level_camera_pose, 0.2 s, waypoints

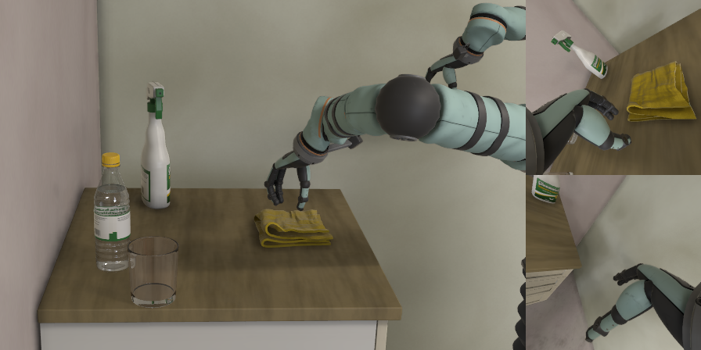R 395 381 1764, 0 100 0, -59 0 81, 81, tips 13 -10 103, 18 89 104, 3 90 105. L 67 520 1475, 1 100 -1, 76 -1 -65, 38, tips 13 -13 105, 17 -64 106, 4 -64 106. Camera 627, 1 30 95, 100 -3 0
R599595691500600500441500581081t500500500i500500500m500500500 L517630619501600499576499435038t500500500i500500500m500500500

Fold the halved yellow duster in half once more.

L519630622501600499565498424031t500498500i500502500m500501500
